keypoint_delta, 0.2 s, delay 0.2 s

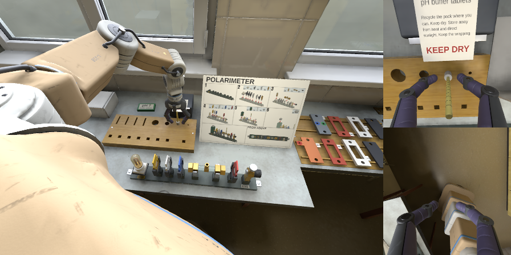R 419 438 -99, -1 100 -1, -38 -1 -92, 35, tips 0 -26 146, 0 25 147. L -70 598 531, 0 100 0, 100 0 -10, 39, tips 0 28 146, 0 -27 146. Base. Head 41 50. Camera 650, 0 77 64, 100 0 0

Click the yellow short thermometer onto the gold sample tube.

R500500500502500504498500496t500500500i500500500 L503503500488500501515501498t500493500i500508500 B500500500
